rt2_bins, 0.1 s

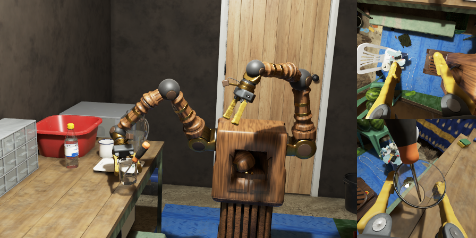R 367 -499 876, 73 42 -53, 49 -87 0, 83. L 354 -91 1118, 15 -38 -91, -92 -39 1, 75. Camera 2018 -68 1522, -96 -13 -24, -14 99 3

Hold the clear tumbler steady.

0 126 109 127 127 128 116 69 128 128 128 128 128 128 64
